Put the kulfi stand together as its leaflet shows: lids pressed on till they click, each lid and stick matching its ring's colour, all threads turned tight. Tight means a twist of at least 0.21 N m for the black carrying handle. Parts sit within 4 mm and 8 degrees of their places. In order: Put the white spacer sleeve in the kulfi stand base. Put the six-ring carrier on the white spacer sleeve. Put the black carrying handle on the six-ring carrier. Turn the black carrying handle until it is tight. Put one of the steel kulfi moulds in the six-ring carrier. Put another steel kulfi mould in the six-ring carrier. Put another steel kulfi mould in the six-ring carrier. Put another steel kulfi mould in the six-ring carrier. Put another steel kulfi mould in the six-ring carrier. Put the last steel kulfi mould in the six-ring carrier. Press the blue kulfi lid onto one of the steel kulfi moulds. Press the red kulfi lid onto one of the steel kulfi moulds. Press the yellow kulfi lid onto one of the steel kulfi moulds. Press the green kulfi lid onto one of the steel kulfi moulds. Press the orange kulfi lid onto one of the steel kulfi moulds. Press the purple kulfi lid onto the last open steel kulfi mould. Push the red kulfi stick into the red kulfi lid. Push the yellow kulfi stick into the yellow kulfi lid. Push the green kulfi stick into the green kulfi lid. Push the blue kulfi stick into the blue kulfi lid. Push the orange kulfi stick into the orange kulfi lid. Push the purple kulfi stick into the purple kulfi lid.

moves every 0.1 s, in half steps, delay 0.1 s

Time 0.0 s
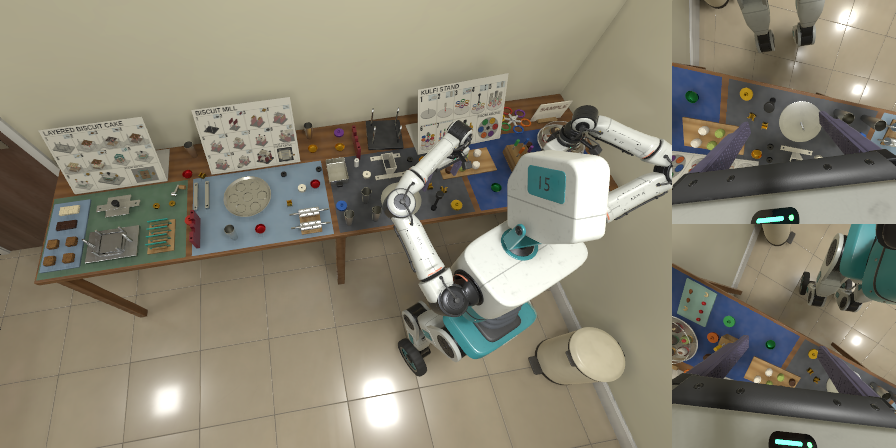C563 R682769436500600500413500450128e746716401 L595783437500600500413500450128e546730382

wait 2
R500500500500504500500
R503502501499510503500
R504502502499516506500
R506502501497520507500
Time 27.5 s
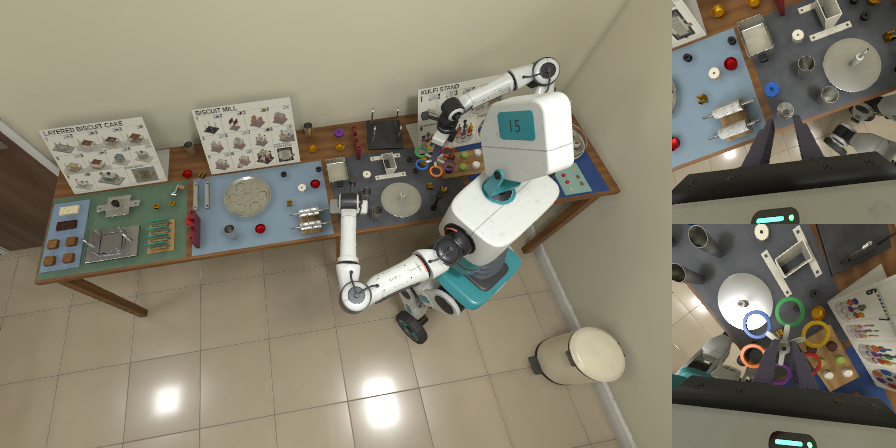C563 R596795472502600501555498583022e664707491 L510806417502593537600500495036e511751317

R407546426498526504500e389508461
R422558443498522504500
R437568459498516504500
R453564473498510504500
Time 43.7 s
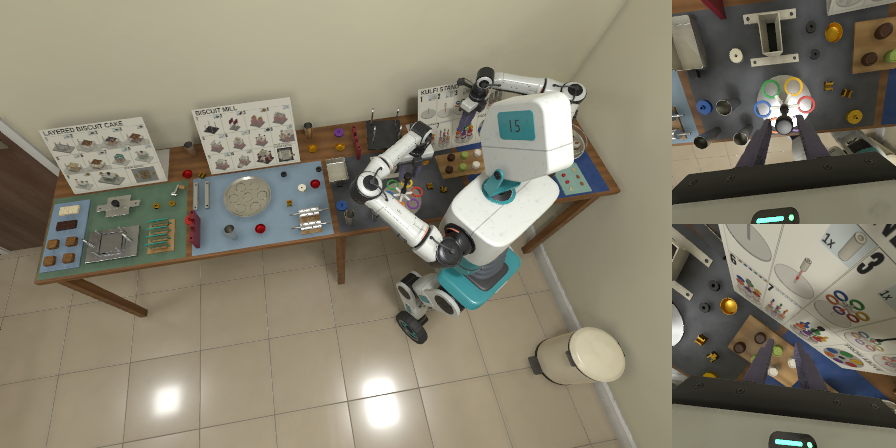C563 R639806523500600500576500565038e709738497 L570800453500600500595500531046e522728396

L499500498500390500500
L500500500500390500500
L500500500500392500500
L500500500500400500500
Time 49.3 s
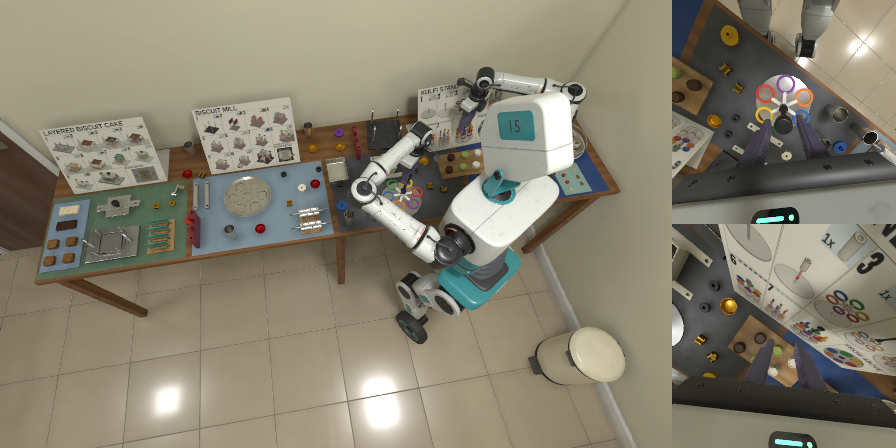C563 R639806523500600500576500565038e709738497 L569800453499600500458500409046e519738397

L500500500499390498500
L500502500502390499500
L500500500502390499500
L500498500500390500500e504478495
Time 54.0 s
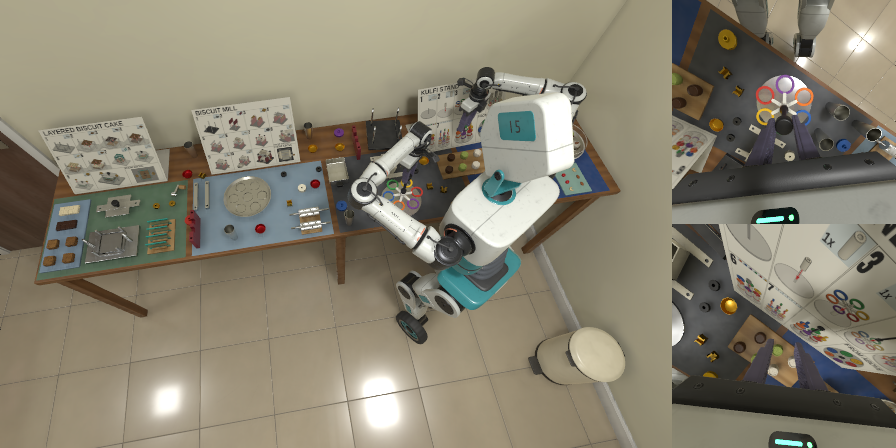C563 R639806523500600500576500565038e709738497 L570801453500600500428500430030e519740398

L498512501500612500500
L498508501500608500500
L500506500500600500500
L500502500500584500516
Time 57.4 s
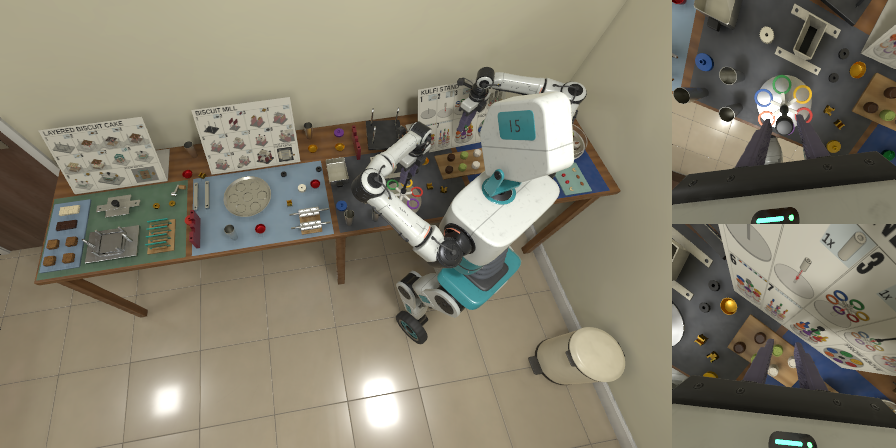C563 R639806523500600500576500565038e709738497 L569801453500600500566500575046e523724395

L500500500500392500500
L500500500500402500500e517470497
L500500500500418500460
L500500500500452500460
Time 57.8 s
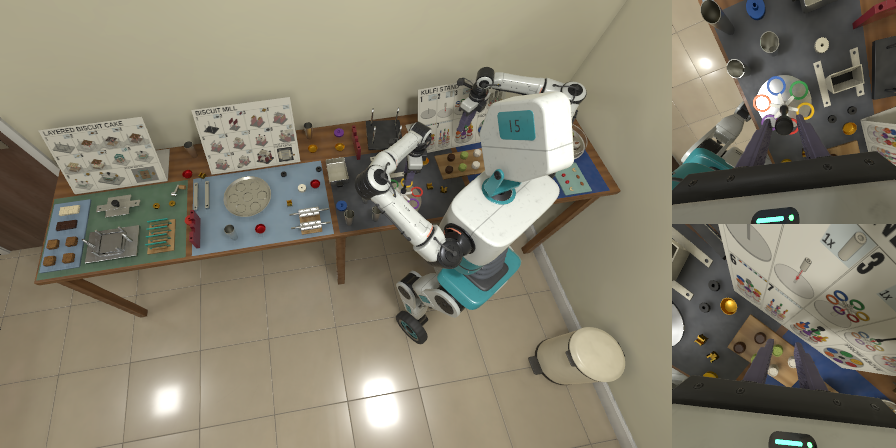C563 R639806523500600500576500565038e709738497 L569801453500600500495500600046e526718394

L500500500500482500460
hold
L500500500500500500468
hold
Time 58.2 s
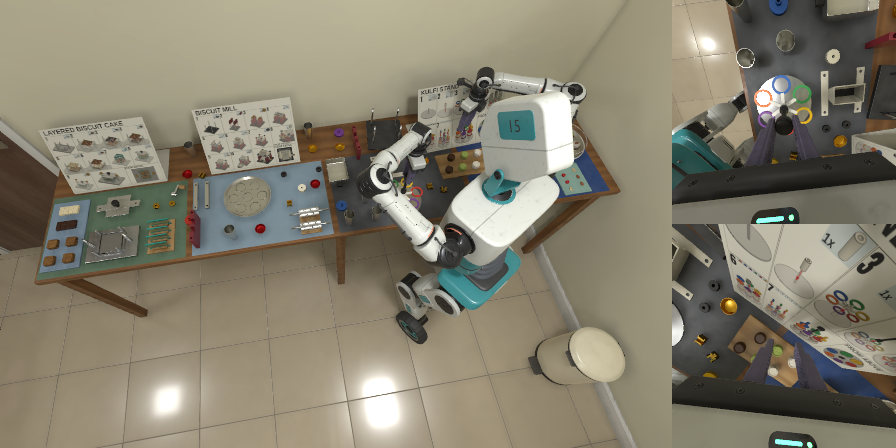C563 R639806523500600500576500565038e709738497 L569801453500600500480500598030e527716393

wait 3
L500502500500536500500
L500506500500572500500
L500510500500594500500
L500512500500606500500
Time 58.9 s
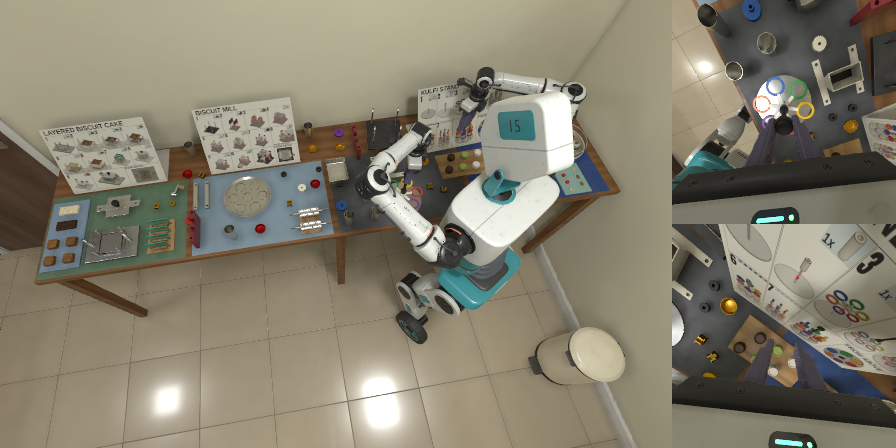C563 R639806523500600500576500565038e709738497 L569801453500600500515500599030e526718394

L500514500500610500500
L500514500500610500500
L500514500500612500500
L499514498500612500500
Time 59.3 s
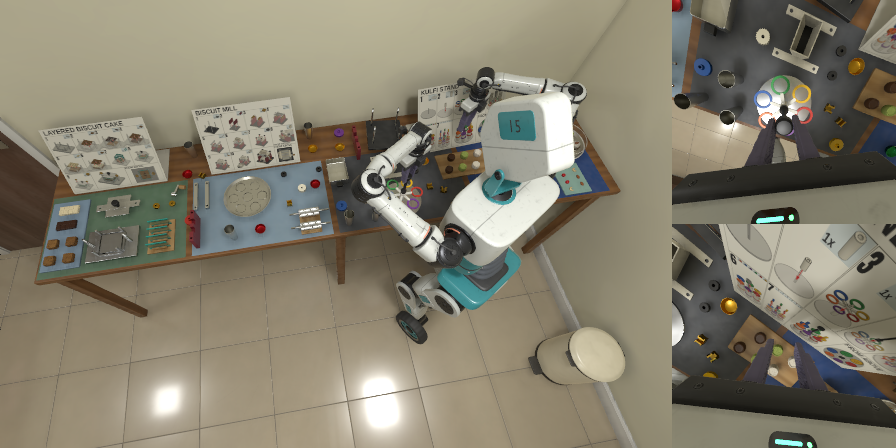C563 R639806523500600500576500565038e709738497 L569801453500600500583500555030e523724395

L499514498500612500500e493524504
L499514498498610501500e493524504
L499514498498610501500e494524506
L499514498498612501500e494524506
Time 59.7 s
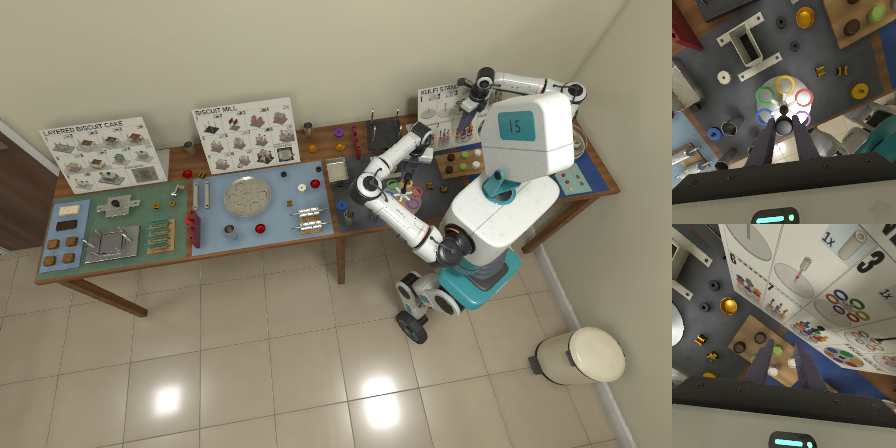C563 R639806523500600500576500565038e710738497 L570801453500600501597500475030e521729396

L499514498498612501500e494526506
L499514498498612501500e497522507
L497514499500612500500
L497514499500610500500
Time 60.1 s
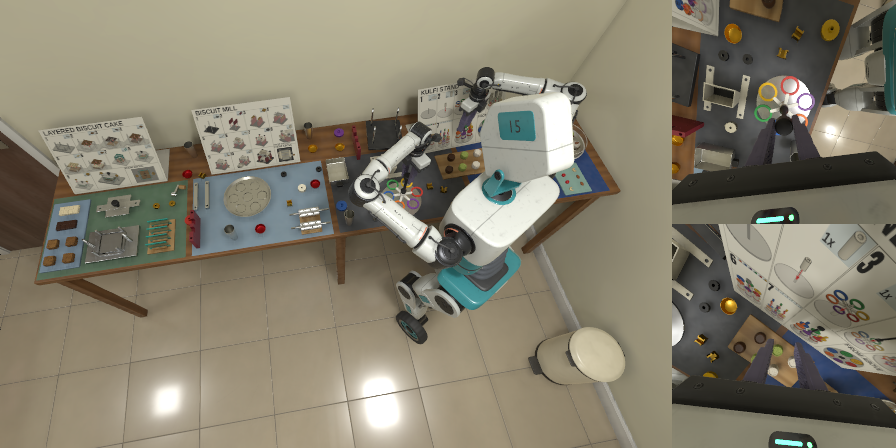C563 R639806523500600500576500565038e709738497 L570801453500600500535500406030e520734396

L497514499500610500500
L497514499501612502500
L497514499501612502500
L498514501500610500500
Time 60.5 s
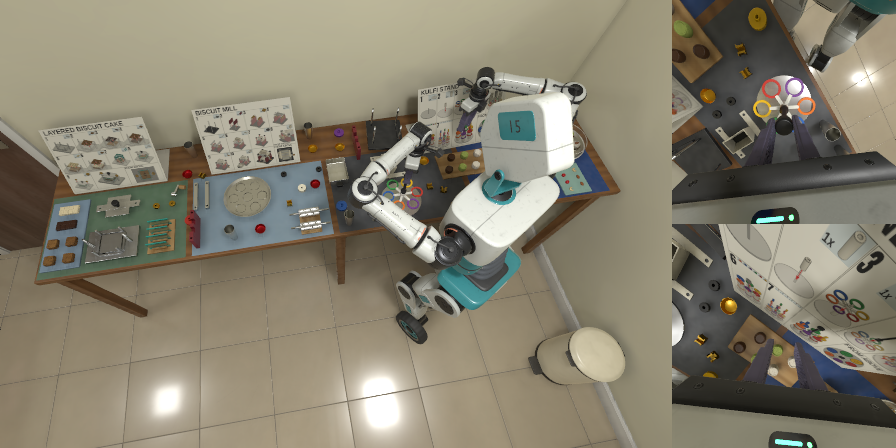C563 R639806523500600500576500565038e710738497 L570801453500600500463500407030e519738397

L498514501500610500500e499512503
L498514501500612500500
L498512501500612500500
L498508501500610500500
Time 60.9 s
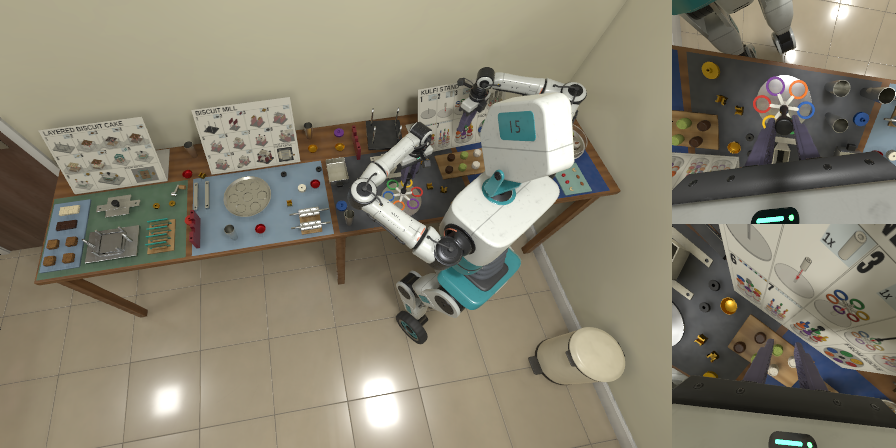C563 R639806523500600500576500565038e709738497 L570801453500600500403500476030e519741398

L498506501500600500500
L498502501500582500516
L498500501500550500500
hold
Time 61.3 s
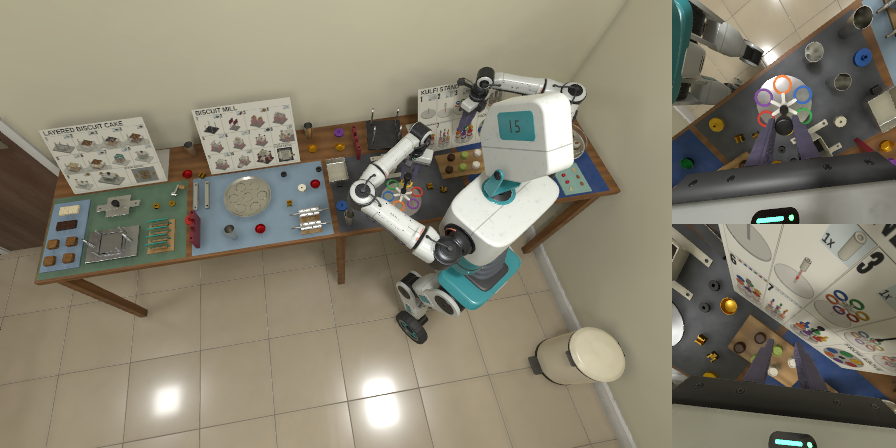C563 R639806523500600500576500565038e709738497 L570801453500600500406500534030e519743398

L500500500500504500500
L500500500
hold
hold
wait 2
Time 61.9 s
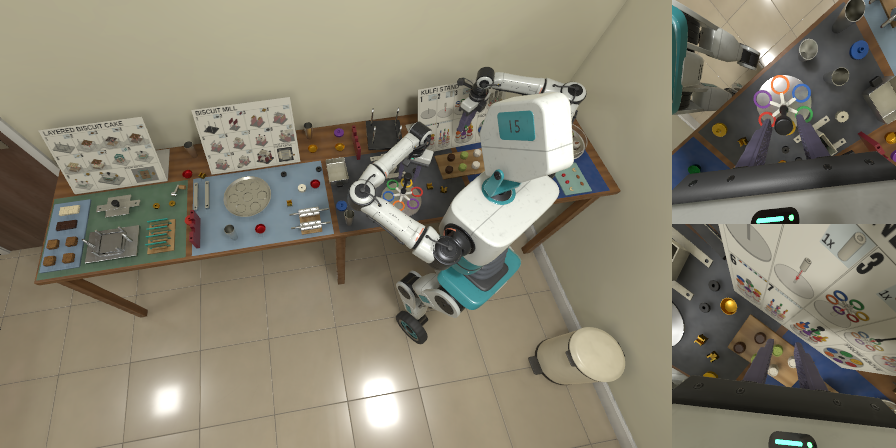C563 R639806523500600500576500565038e709738497 L569801453500600500407500536046e519743398

L500500500500464500500
L500500500500428500500
L500500500500406500500e501486497
L500500500500396500500
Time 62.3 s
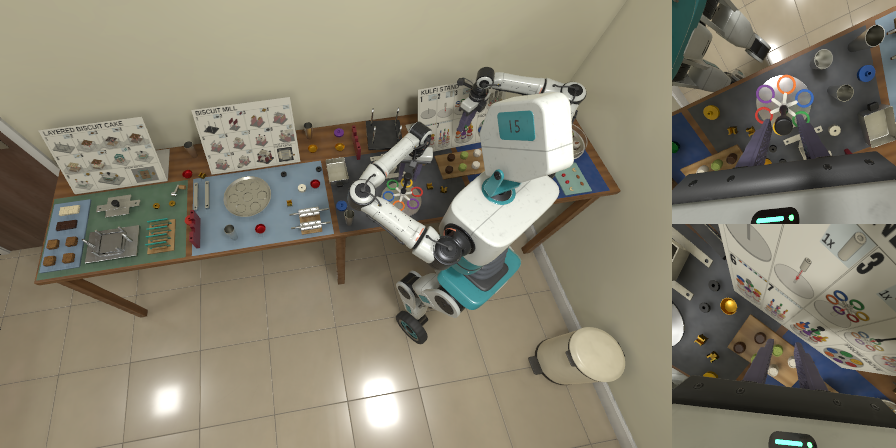C563 R639806523500600500576500565038e709738497 L569801453500600500400500501046e519743398

L500500500500390500500
L500500500500390500500
L500500500500390500500e502480496
L500502500500390500500
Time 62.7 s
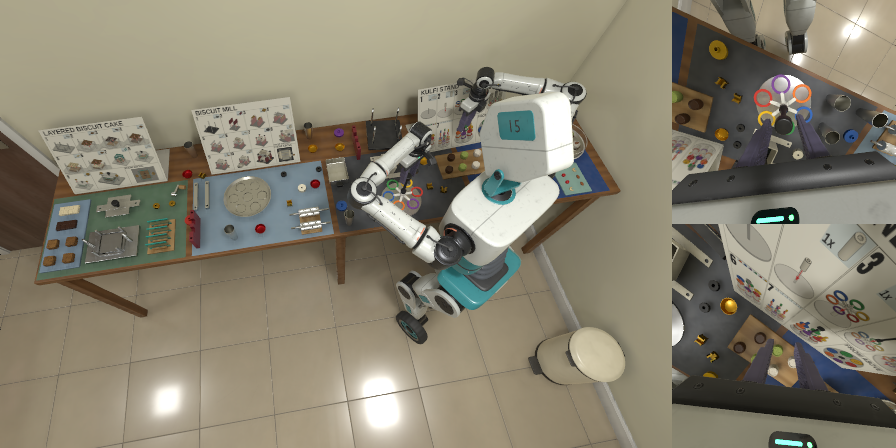C563 R639806523500600500576500565038e709738497 L569801453500600500432500427046e519740398

L500500500500390500500
L500500500502390499500
L500500500502390499500
L500500500500390500500e504478495
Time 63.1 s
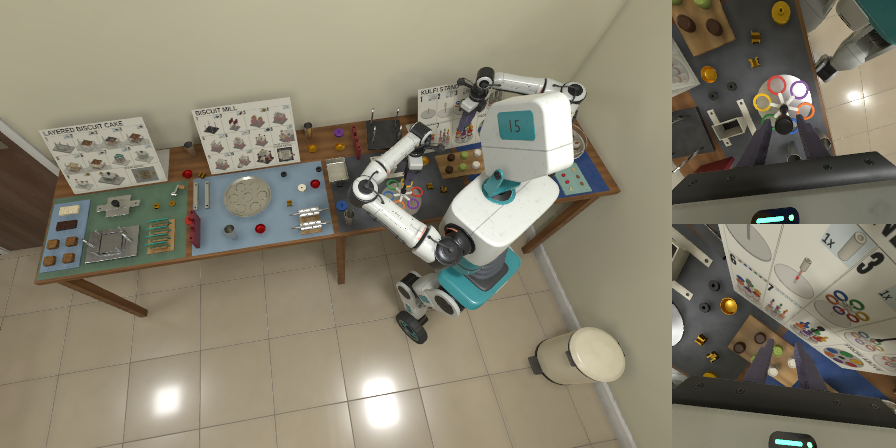C563 R639806523500600500576500565038e709738497 L569801453500600500509500400046e520736397

L500500500500390500500
L501500502500390500500
L502500499500390500500
L500500500500390500500
